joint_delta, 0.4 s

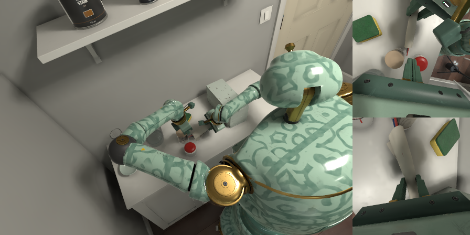R joints 72 15 -91 108 69 -106 38, 459 13 47, 46 8 -88, 89 -4 46, 26. L joints 115 41 -118 113 119 -70 -8, 449 150 132, 0 -18 -98, -100 6 -1, 0. Torso joints 301. Base. Camera -72 360 936, 61 -20 -77, -52 -84 -19

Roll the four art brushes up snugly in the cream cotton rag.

R499493494502507479523498 L500500500500500500500505 B500500500
